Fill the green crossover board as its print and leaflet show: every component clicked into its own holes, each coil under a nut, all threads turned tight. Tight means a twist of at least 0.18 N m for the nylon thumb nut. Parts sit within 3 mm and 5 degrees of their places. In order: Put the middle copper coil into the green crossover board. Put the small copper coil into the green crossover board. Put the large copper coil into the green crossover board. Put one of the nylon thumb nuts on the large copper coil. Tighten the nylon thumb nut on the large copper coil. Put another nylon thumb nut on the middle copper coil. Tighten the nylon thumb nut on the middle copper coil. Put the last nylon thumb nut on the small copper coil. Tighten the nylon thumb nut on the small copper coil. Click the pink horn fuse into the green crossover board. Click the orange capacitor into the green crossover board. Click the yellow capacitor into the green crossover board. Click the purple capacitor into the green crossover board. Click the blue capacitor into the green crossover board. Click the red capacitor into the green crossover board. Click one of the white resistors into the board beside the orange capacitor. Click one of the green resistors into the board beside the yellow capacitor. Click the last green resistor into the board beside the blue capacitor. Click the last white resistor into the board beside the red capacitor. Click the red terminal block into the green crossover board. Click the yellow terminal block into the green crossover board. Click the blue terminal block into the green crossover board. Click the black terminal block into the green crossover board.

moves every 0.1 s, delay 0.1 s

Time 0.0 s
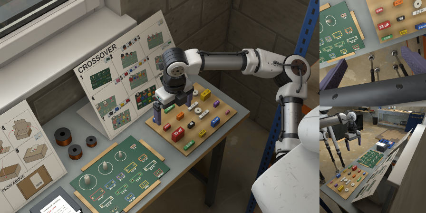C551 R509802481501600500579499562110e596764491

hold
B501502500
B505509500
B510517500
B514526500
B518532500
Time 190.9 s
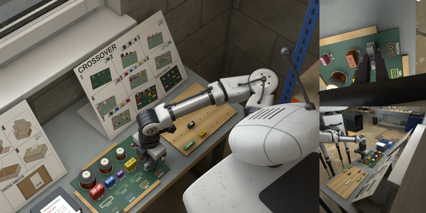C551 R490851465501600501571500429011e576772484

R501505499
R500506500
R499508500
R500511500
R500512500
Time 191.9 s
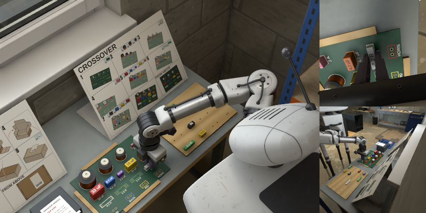C551 R490854465501600500571500429011e575774485

R500497500
hold
hold
R500497500500500500510
R500498500500500500508
hold
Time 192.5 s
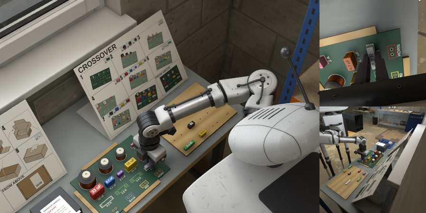C551 R490853465501600500571500429012e575774485

hold
R501495501e502494498
R503486502e505490495
R510479506
R522479512500500500503
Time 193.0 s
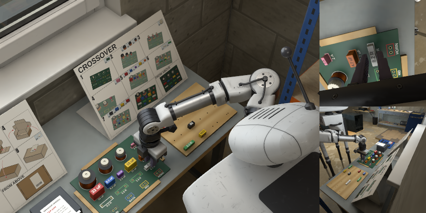C551 R491849466501600501571500429019e576772484

R533484518
R540491523
R544497525e545503474
R545500525e543504472
R542501523e536505473
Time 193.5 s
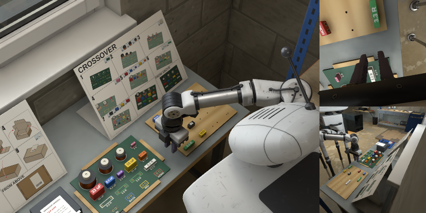C551 R508843475500600500571500429022e597771473

R535502519
R525505514
R514508508500500499500
R507509504
R503507502
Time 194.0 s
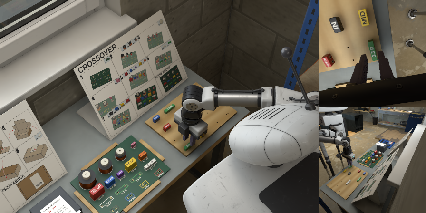C551 R524846484501600500571499429022e610775463

R500504500
R499502500
hold
hold
hold
R500506499
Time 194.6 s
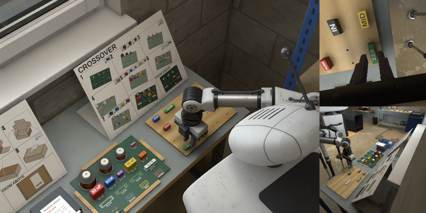C551 R524847484501600500571499429022e610776463

R500512499
R500513499
R500511500
R500507500
hold
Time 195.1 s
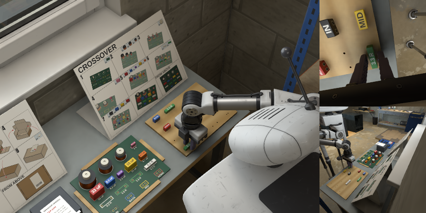C551 R524852484501600500571499429022e610778464

hold
R500500500500500500478
hold
hold
hold
hold
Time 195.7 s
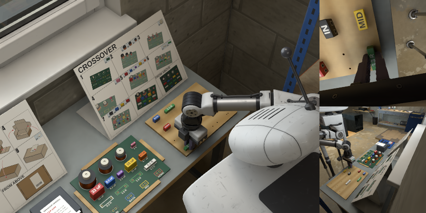C551 R524853484501600500571499429011e610778465

hold
R500498500
R498491499e499492499
R495483497
R484481490
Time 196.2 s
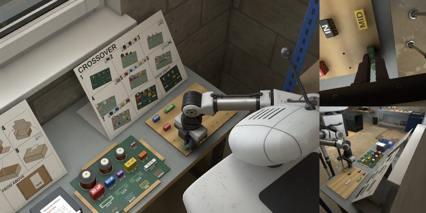C551 R524851484501600500571499429011e610777464

R473484482
R464490476e471488521
R459496472e463490525
R457499471e457494527
R456500471e454495526
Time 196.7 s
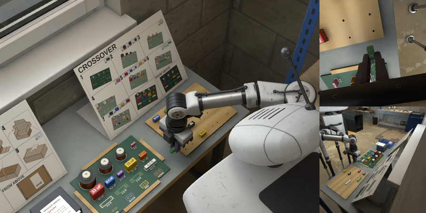C551 R510844474502600500571499429011e598771473

R456500471499500501500e451494522
R457500471e449495519
R461501474e451496515
R466502477
R474504482
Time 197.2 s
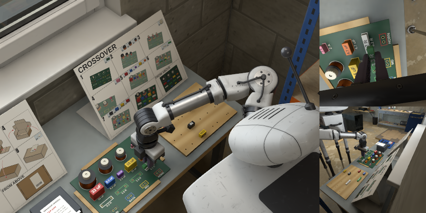C551 R487845459502600500571499429011e571768484

R482506488
R491510494
R497513498
R500512500
R500508500
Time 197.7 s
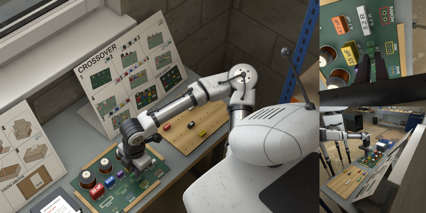C551 R479849454501600500571499429011e560770487

hold
hold
hold
R500502500
R500504500
R500505500
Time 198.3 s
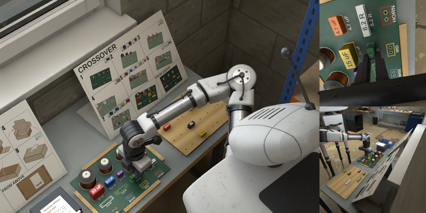C551 R479851454501600500571499429011e559771488

R500506500
R500509500
R500511500
R500512500e497502501
R500513500
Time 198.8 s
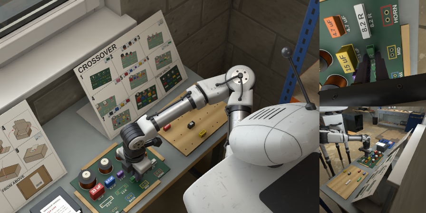C551 R479854454501600500571499429011e558773488

R500511500
R500507500
R500502500
R500498500
R500497500
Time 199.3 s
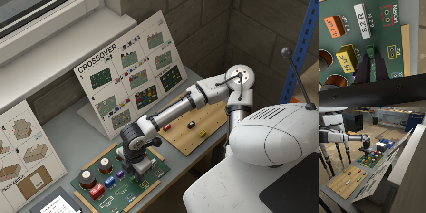C551 R479854454501600500571499429011e558772488

hold
hold
R500497500500500500510
R500497500500500500508
hold
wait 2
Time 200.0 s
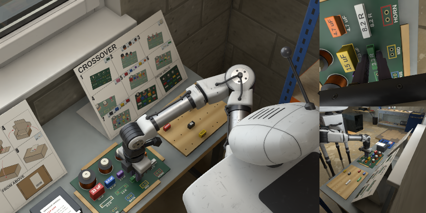C551 R479853454501600500571499429016e558772488

hold
R500495500
R501485500
R503479506500493500500
R505479515500482500503
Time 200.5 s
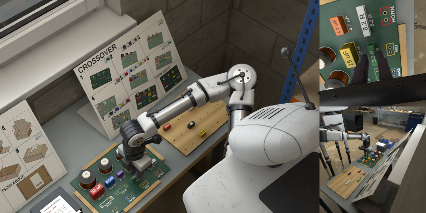C551 R479850454501600500571499429019e559770487

R509485524500471500500
R512492530500462500500e525510498
R514498534500457500500e525514498
R514500536500456500500e523516498
R514500535500456500500e521517498
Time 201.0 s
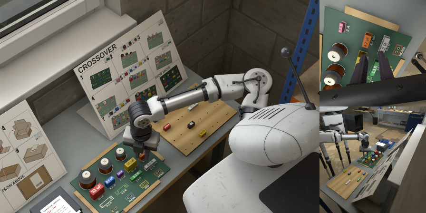C551 R485843468501600500599499485022e571774486

R514500535500455499500e519515498
R515500535500455499500e515515498
R514501536500456500500e515513497
R514501536501456500500e514512497
R514500535501455500500e512510497
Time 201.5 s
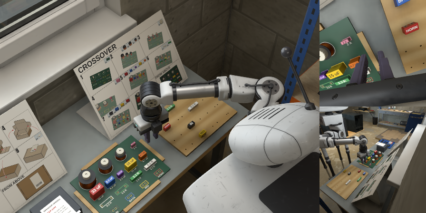C551 R492843487501600499579500561022e581782485

R514500535500455500500
R514500535500455499500
R514500535501455500500e507508498
R514500535501456500500e506505498
R514500535500456500500e504507499
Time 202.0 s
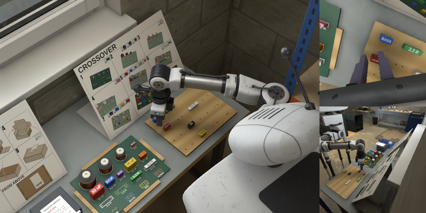C551 R500843506501600500509500600022e586788484

R514500535500455500500e502508500
R513501533501458500500e501505500
R512502529501463499500e498502501
R509504522501471499500
R506507514500481500500
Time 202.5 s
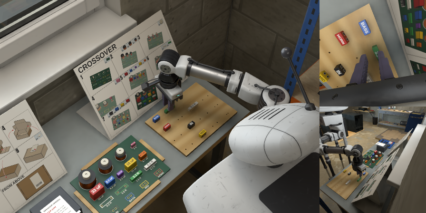C551 R506844521501600500444501583022e587791484

R503509507500490500500
R501508503
R499505501
hold
hold
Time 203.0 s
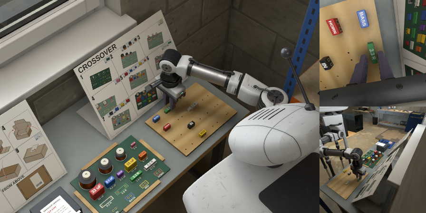C551 R507847526501600500430501571022e586794484

hold
R501506499
R501512499
R500514500
R500511500
R500506500
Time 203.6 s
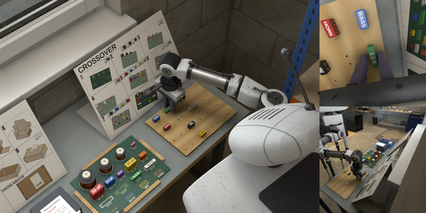C551 R508851525501600500430501571022e586796484

R500502500
hold
R500500500500500500478
hold
hold
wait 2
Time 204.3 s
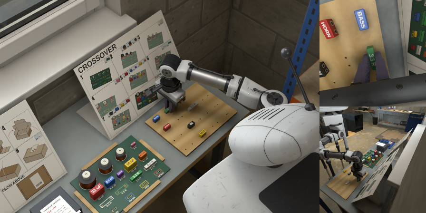C551 R507853525501600500430501571011e587797484

hold
R500498500
R499490498
R497480495e501488499
R492476483e500484499
R486479470e498487500
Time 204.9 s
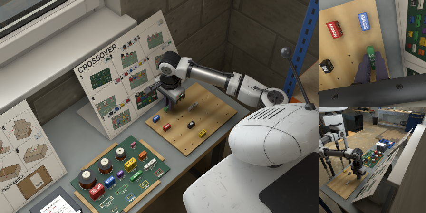C551 R507847524501600500430501571011e586795484

R480488459e497493501
R477494454e493496503
R476499451e490497504
R476500451e487497505
R476500451e485498506
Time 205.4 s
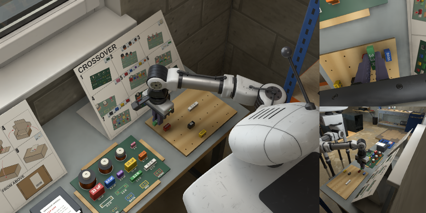C551 R497843504502600500430501571011e584790485

R476499451e482498507
R476500451e478498508
R476500451e474496508
R476500450e470495508
R476500450e465495507
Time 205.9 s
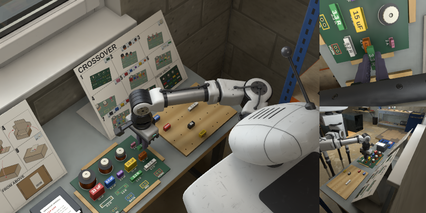C551 R483843475502600500430501571011e573788489

R476500450e464495507
R476501451e459495505
R478502455e459495503
R481504460
R485506469499500501500
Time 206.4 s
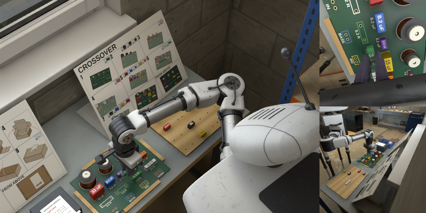C551 R471843450502600501430501571011e552785491

R490509479
R495514490
R498517496
R499514499
R500508500
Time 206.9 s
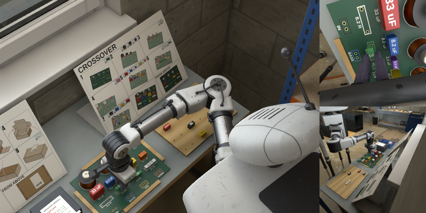C551 R467850442501600500430501571011e542788492

hold
R501501500
hold
hold
R499501501
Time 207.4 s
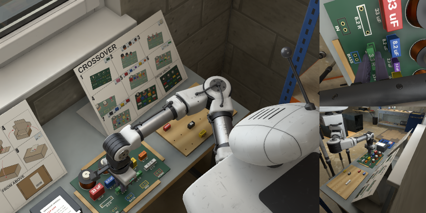C551 R468851442501600500430501571011e542790492

R499503501500499500500
R500505501
R500506500
R500509500e500499500
R500511500e499501500
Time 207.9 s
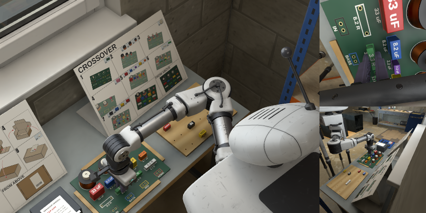C551 R467853442501600500429501571011e542791492

R500512501
R500513501
R500511501
R500507501
R500502501
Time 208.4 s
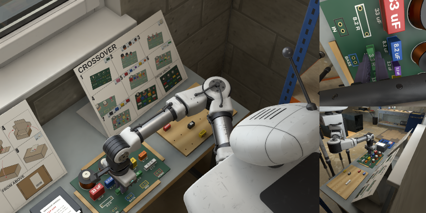C551 R467854442501600500429500571011e542790492

R500498500
R500497500
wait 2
R500497501500500500510
R500497501500500500508
hold
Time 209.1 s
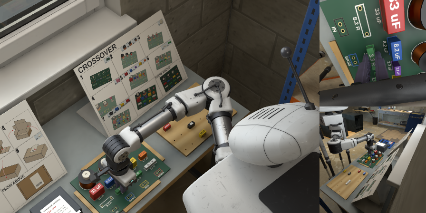C551 R467854442501600500429501570011e542790492

hold
hold
hold
R501495501
R503485503
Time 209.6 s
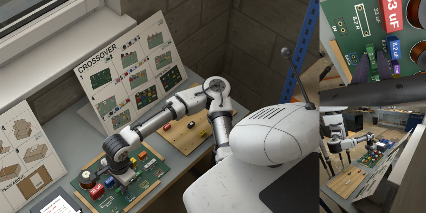C551 R467853443501600500429501571019e542790492

R509478511
R518479524
R526485536500500500503e546494498
R530492542e552499496
R532497545e552503493
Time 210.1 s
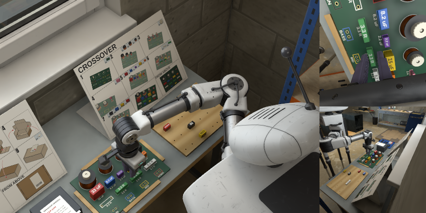C551 R476843454501600500429501570019e555787491

R533500546e549504490
R534501546
R533501546
R533500546e538505486
R533500546e535501485
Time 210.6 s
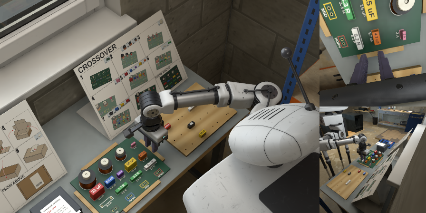C551 R493843478501600499429501570022e580790486

R534500546
R533500546
R533500545
R533500545e518500489
R533500545
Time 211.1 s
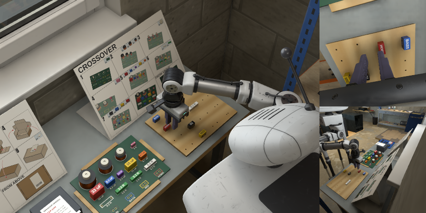C551 R511843502501600499429501570022e596792479

R533500546
R531501543e509502494
R528502538e504499497
R521504529
R513507518
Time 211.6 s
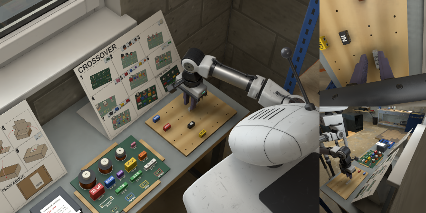C551 R527844524501600499429501570022e601793475

R507509509
R503508504
R500505501501501500500
hold
hold
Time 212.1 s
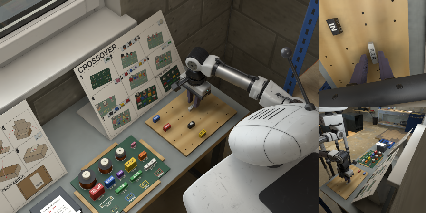C551 R529847528501600500430501571022e601795475

hold
R500505500
R500511500
R500513500
R500511500
R500506500
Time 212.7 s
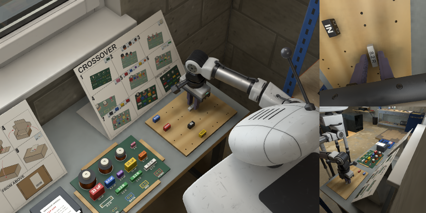C551 R529850528500600500430500571022e602797475

hold
R500500500
R500500500500499500478
hold
hold
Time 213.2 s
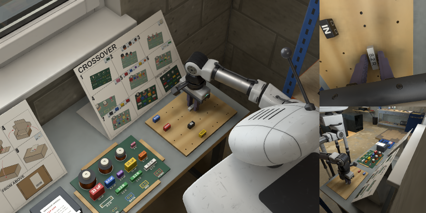C551 R529852528500600500429500571022e602798475

hold
hold
hold
R499494499
R498484497e498489501
R492478489e499484500
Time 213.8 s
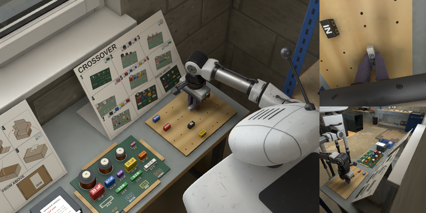C551 R529851528500600500429500570011e602798475

R483478477
R474484467
R468492459
R466497456e489496507
R466500455e488496508
